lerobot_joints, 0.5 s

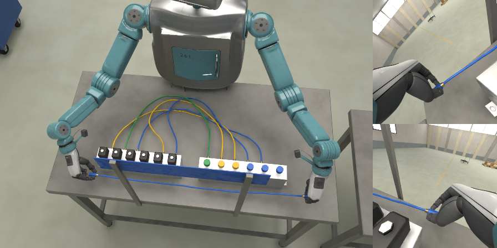R joints 52 22 11 56 45 -79 -10, 631 -354 102, 0 50 -86, 100 1 0, 4, tips 16 33 124, 16 59 125, 6 45 63. L joints 52 27 10 60 25 -77 -20, 617 478 104, 0 0 -100, -100 -2 0, 2, tips 17 -35 123, 18 -59 125, 7 -45 63. Torso joints 362. Base. Camera 1034 133 1427, -45 -10 -89, -13 99 -4
{"right_j1.pos": 51.7, "right_j2.pos": 22.4, "right_j3.pos": 10.7, "right_j4.pos": 56.2, "right_j5.pos": 45.0, "right_j6.pos": -78.7, "right_j7.pos": -10.0, "right_grip.pos": 4, "right_thumb_x.pos": 15.6, "right_thumb_y.pos": 33.0, "right_thumb_z.pos": 123.9, "right_index_x.pos": 15.9, "right_index_y.pos": 58.5, "right_index_z.pos": 125.3, "right_middle_x.pos": 6.1, "right_middle_y.pos": 45.0, "right_middle_z.pos": 63.1, "left_j1.pos": 52.0, "left_j2.pos": 27.3, "left_j3.pos": 9.6, "left_j4.pos": 60.3, "left_j5.pos": 24.7, "left_j6.pos": -77.0, "left_j7.pos": -20.5, "left_grip.pos": 2, "left_thumb_x.pos": 17.1, "left_thumb_y.pos": -34.9, "left_thumb_z.pos": 123.5, "left_index_x.pos": 17.6, "left_index_y.pos": -59.2, "left_index_z.pos": 124.9, "left_middle_x.pos": 6.7, "left_middle_y.pos": -45.2, "left_middle_z.pos": 63.2, "t1.pos": 362.0, "forward.pos": 0.0, "left.pos": 0.0, "turn_left.pos": 0.0}

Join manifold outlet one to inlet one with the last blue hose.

{"right_j1.pos": 51.5, "right_j2.pos": 24.0, "right_j3.pos": 7.4, "right_j4.pos": 54.6, "right_j5.pos": 47.9, "right_j6.pos": -76.7, "right_j7.pos": -9.5, "right_grip.pos": 0, "right_thumb_x.pos": 16.7, "right_thumb_y.pos": 43.4, "right_thumb_z.pos": 120.3, "right_index_x.pos": 17.8, "right_index_y.pos": 48.1, "right_index_z.pos": 121.3, "right_middle_x.pos": 6.0, "right_middle_y.pos": 45.0, "right_middle_z.pos": 62.9, "left_j1.pos": 51.8, "left_j2.pos": 29.6, "left_j3.pos": 4.9, "left_j4.pos": 58.7, "left_j5.pos": 28.5, "left_j6.pos": -74.7, "left_j7.pos": -18.3, "left_grip.pos": 0, "left_thumb_x.pos": 20.1, "left_thumb_y.pos": -57.5, "left_thumb_z.pos": 114.2, "left_index_x.pos": 19.9, "left_index_y.pos": -36.5, "left_index_z.pos": 114.9, "left_middle_x.pos": 6.7, "left_middle_y.pos": -45.2, "left_middle_z.pos": 63.1, "t1.pos": 377.5, "forward.pos": -0.3, "left.pos": 0.1, "turn_left.pos": 0.0}
